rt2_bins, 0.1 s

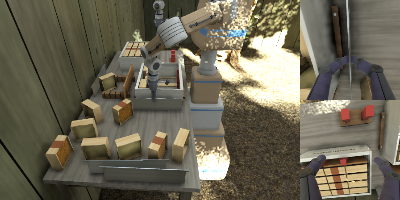R 339 -313 236, 0 0 -100, 16 99 0, 111, tips 0 -64 146, 0 64 146. L 342 302 83, 0 -9 -100, 0 100 -9, 0, tips 0 8 146, 0 -7 146. Base. Camera 264 1205 728, 9 -81 -58, -100 -8 -4

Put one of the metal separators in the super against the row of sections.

0 128 128 128 128 128 128 30 128 128 128 128 128 128 128 128 128 128 128 128 255 128 128 128 128 128 128 128 128 128
